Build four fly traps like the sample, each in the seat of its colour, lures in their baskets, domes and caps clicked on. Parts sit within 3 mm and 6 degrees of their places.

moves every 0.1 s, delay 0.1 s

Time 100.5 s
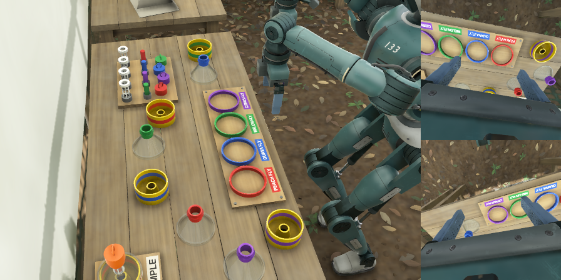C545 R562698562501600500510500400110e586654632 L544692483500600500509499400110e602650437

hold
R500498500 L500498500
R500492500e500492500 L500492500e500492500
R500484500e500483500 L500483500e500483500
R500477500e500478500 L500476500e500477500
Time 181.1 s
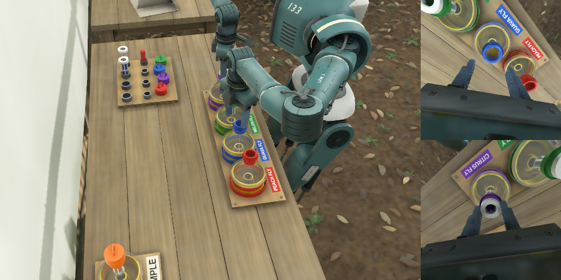C545 R517726559500600500481500402037e495645626 L522721492500600500561500421059e550656423

R500500500
hold
hold
hold
R500500500500500500521
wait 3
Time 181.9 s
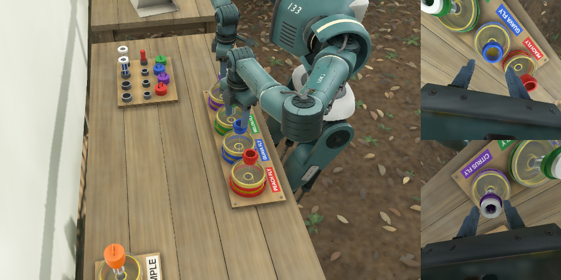C545 R517726559500600500481500402052e495645626 L522721492500600500561500421059e550656423

R498496501
R493485504
R482479509500502500500
R467486517500506500500
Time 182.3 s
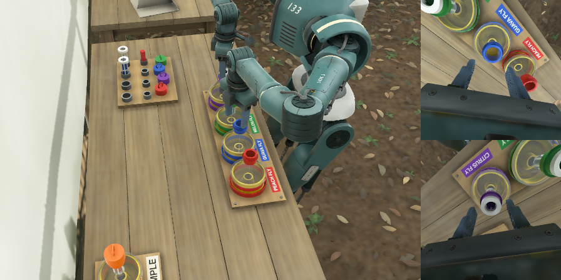C545 R515724560500600500481500402058e496644628 L522721492500600500561500421059e550656423

R456498523500509500500
R452510526500511500500
R452517525500511500500e508510521
R453521525501511501500
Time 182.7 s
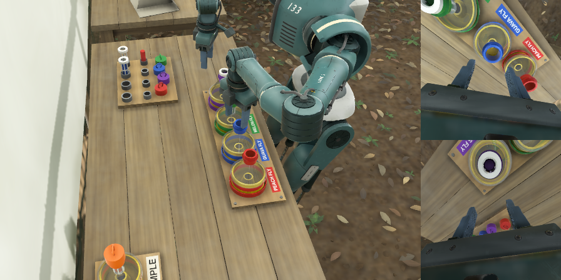C545 R499722568500600500470500405058e501645640 L522721492499600500561500421059e550656423

R454522524501511501500
R455525524500511500500
R455526523500511500500
R457528522500511501500
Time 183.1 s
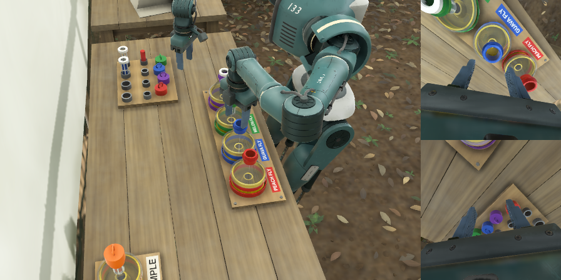C545 R479731579501600500454500411058e502651645 L522721492499600500561500421059e550656423

R460529520500511501500
R466529517500510501500
R475523512500507501500
R488512506
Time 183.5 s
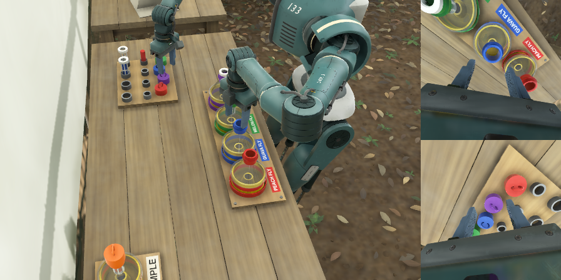C545 R463744588500600500441500419058e501658644 L522721492499600500561500421059e550656423

hold
R500500500
hold
R500504500
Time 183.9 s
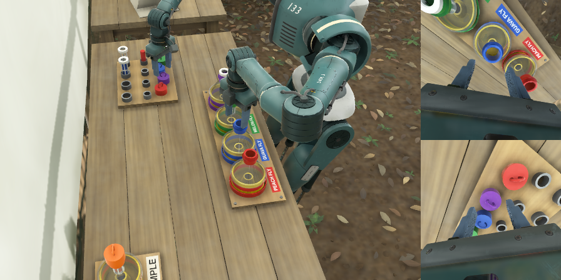C545 R460747590500600500439500421058e500660643 L522721492499600500561500421059e550656423

R500512499
R501520499e496507493
R501524499
R501520499
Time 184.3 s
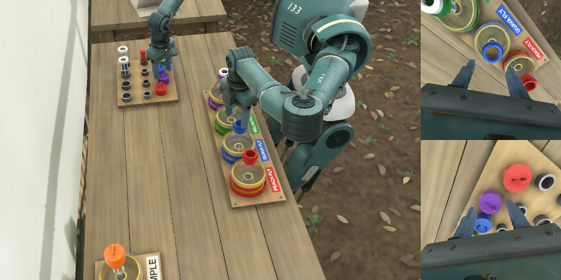C545 R460752589500600500439500421058e500662642 L522721492499600500561500421059e550656423

R501511500
hold
R500500499
hold
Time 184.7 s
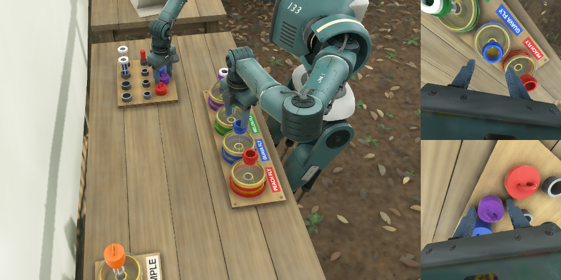C545 R460757589500600500439500421058e499664641 L522721492500600500561500421059e550656423

R500500500500500500482
hold
hold
hold
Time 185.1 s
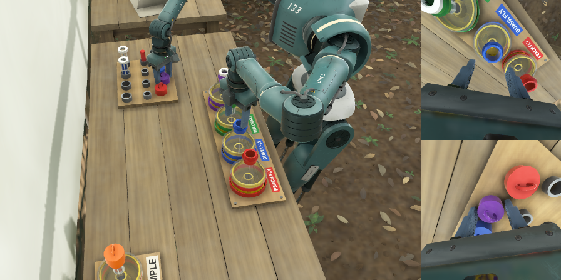C545 R460757589500600500439500421048e499664641 L522721492500600500561500421059e550656423

hold
hold
R501496499
R505485497500500500495
R512473493
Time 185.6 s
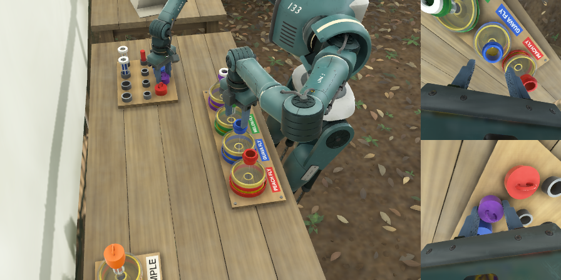C545 R460757589500600500439500421043e499664641 L522721492500600500561500421059e550656423

R522465489
R530464485
R534465483
R535467482500501499500e503480501
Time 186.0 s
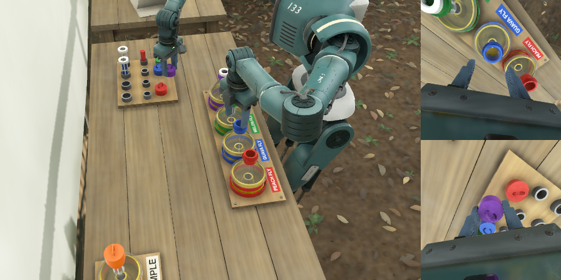C545 R468743585499600500439500421043e501657644 L522721492500600500561500421059e550656423

R537469480e502479499
R539471479500500499500
R539473479
R540475479
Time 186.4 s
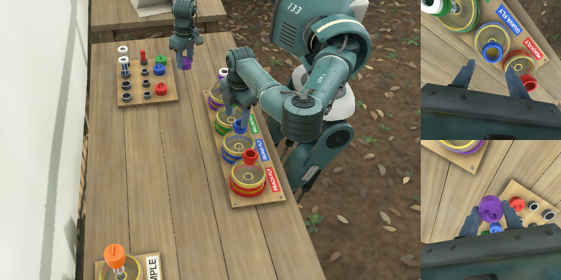C545 R484730576500600500438500421043e502649644 L522721492500600500561500421059e550656423

R541476478
R542479478
R544482477e494483477
R542490478e492487473
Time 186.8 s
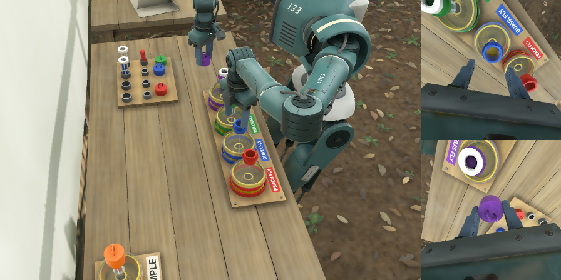C545 R501719567500600501438500421043e500643638 L522721492500600500561500421059e550656423

R535503481e491494472
R524511487499500499500
R512508494
hold
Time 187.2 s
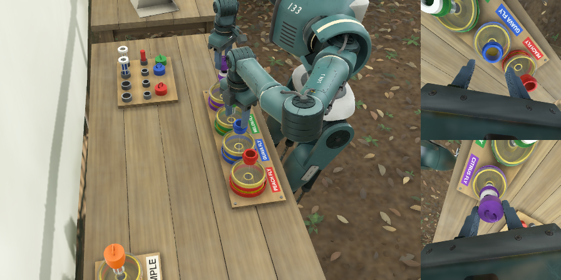C545 R516719559500600501438500421043e497640627 L522721492500600500561500421059e550656423

hold
hold
R500505500500500500490
R500511500
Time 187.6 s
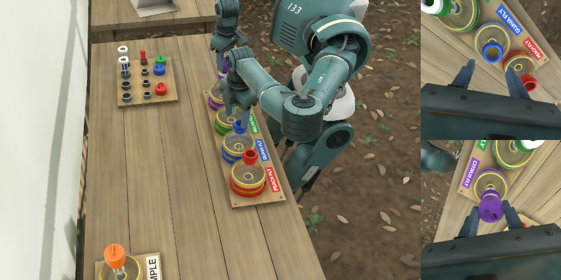C545 R517719559500600500438500421044e497640627 L522721492500600500561500421059e550656423

R500517500
R500521499
R500519500
R500514500
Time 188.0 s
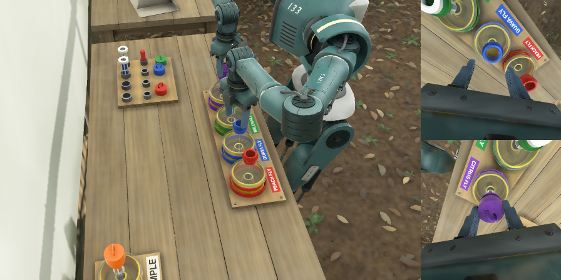C545 R517726559501600500438500421045e495644625 L522721492500600500561500421059e550656423

R500512500
R500515500
hold
R500514500
R500507500
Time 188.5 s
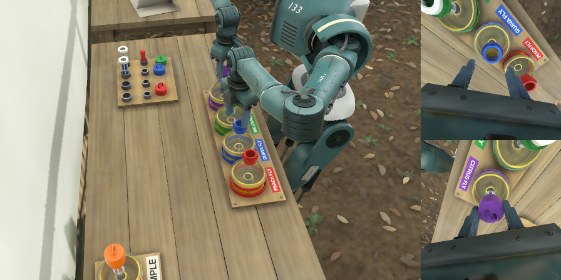C545 R517727559500600501438500421045e495645624 L523721492499600500561500421059e550656423

R500501500
R500500499
hold
hold
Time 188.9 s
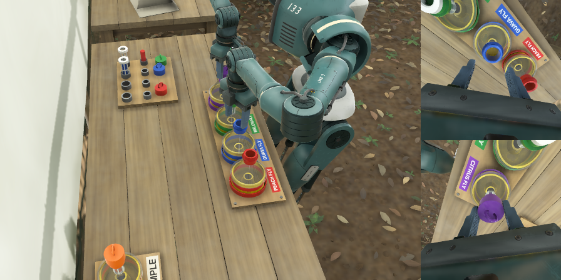C545 R517727559500600500438501421045e495645625 L522721492500600500561500421059e550656423

hold
R500500500500500500513
hold
hold
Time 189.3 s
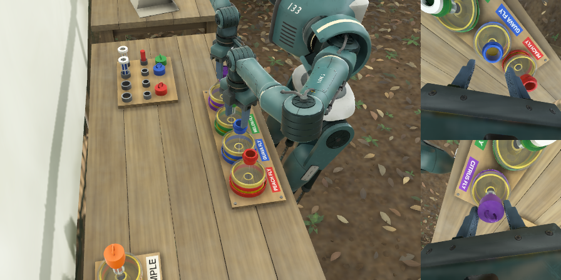C545 R517727559500600501438501421053e495645624 L522721492499600500561500421059e550656423

hold
R500498500
R500487500
R500474500
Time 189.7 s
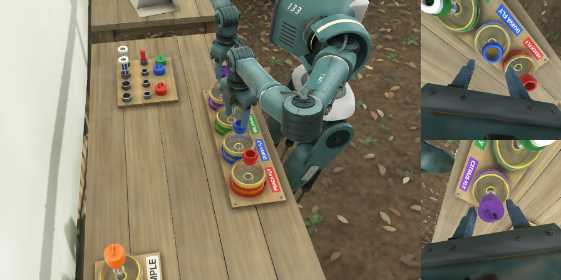C545 R517727559500600501438501421058e495645624 L522721492500600500561500421059e550656423

R501465500e508478508
R501464500e509478508
R501477500e506486505
R500492500
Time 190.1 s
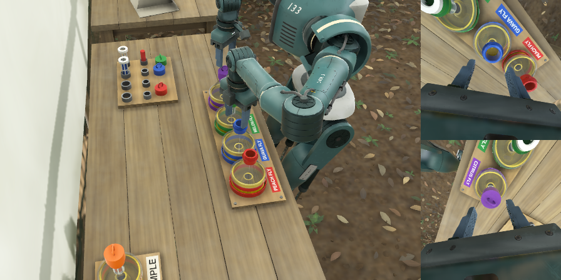C545 R517712559500600500438500421058e498636628 L522721492500600500561500421059e550656423

hold
hold
B500500501
B499504511
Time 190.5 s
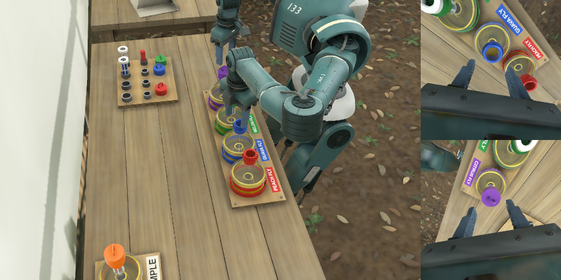C545 R517712559500600500438500421058e498636628 L522721492500600500561500421059e550656423

B497511528
R501500498 B495519545
R501500497500500500500 B494524557
B494525561
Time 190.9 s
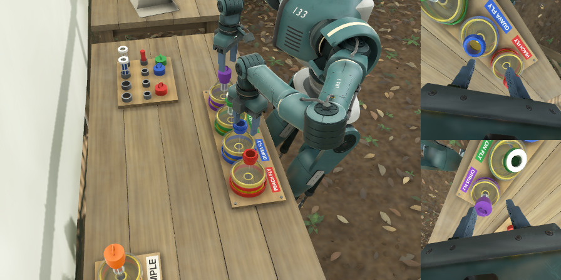C545 R519712547500600500446500416058e495636617 L530721481500600500569500427059e561656417

R500500500 B495522556
B496517542
B497509524
hold
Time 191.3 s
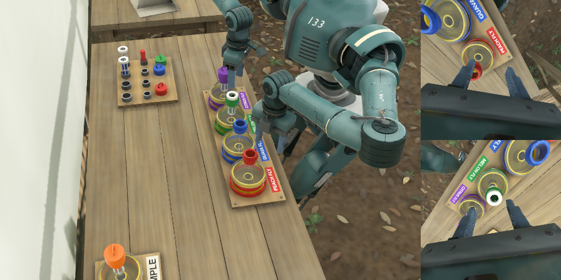C545 R524712528500600500459500409058e489636592 L545721464499600500579500438059e587656405

hold
hold
hold
hold
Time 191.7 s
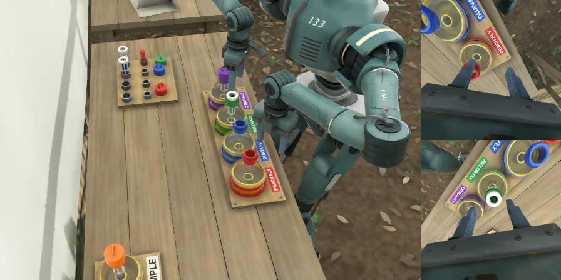C545 R524712528500600500459500409058e489636591 L545721465500600500579500438059e589656405

hold
hold
R491498509500500500476 L503495494
R481496519 L506490487
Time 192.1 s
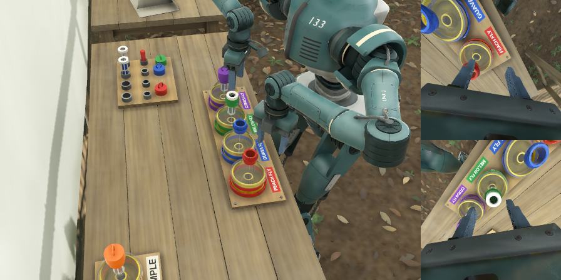C545 R524712528500600500459500409057e489636591 L545721465500600500579500438059e589656405

R472499530 L510490479
R466504536 L513493473
R463508539e514513554 L514495469
R462509539e517515550 L514497468
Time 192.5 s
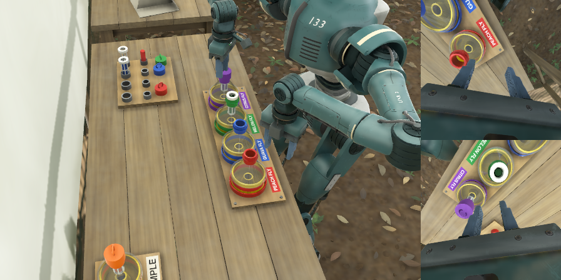C545 R511712541501600500459500409034e491640609 L550717455499600500579500438059e602656403

R462509539e519518546 L515498467
R462510539501500501500e520517541 L515499467
R463511538 L514500468
R463511538 L514501468
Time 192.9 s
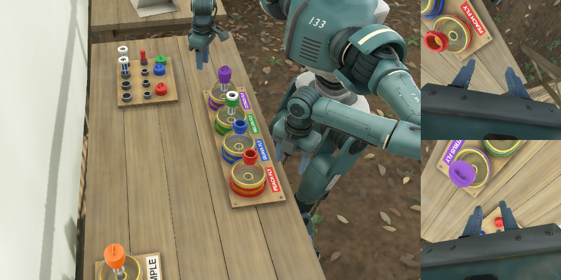C545 R494717559500600499459500409034e502649633 L556716439499600500579501438059e623660404

R463511538501500500500 L514502468
R463511538 L514502468
R463512538 L515502468
R464512538 L515503468
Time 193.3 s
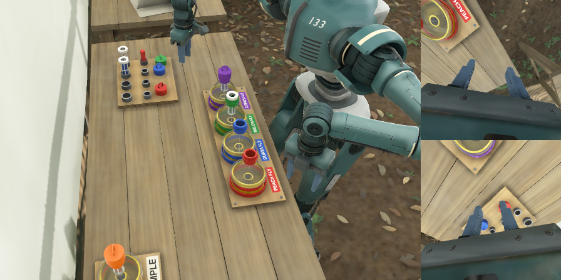C545 R479722576501600500459500409034e510655643 L562717425500600500579500438059e636663408

R464512538 L514504468
R463512538e506502505 L514506469
R463513537 L512508473
R464512536 L510509478
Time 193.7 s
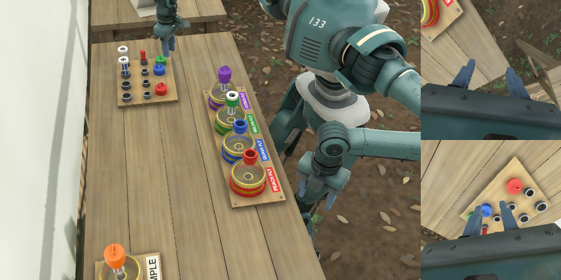C545 R465727590501600500459500409034e513657645 L567719414500600500579500438059e642664411

R465514537 L506506487
R464514537
R464515536
R465515535
